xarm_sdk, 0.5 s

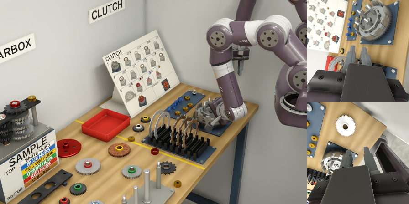R 352 -308 178, 0 0 -100, -88 -47 0, 30. L 382 7 147, 52 -68 -51, -61 12 -78, 15. Base. Camera 90 1446 1019, 30 -81 -50, -94 -35 0
right.set_servo_cartesian([351.5, -308.0, 177.7, 179.7, -0.2, -61.9])
right.set_gripper_position(271)
left.set_servo_cartesian([381.8, 6.7, 147.3, -123.2, -21.0, -129.6])
left.set_gripper_position(140)
base.move(0.0, 0.0, 0.0)

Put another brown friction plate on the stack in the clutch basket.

right.set_servo_cartesian([351.7, -308.0, 177.8, 179.7, -0.2, -61.9])
left.set_servo_cartesian([405.8, 56.9, 161.0, -142.6, -33.6, -123.1])
base.move(-0.1, -0.1, 0.0)
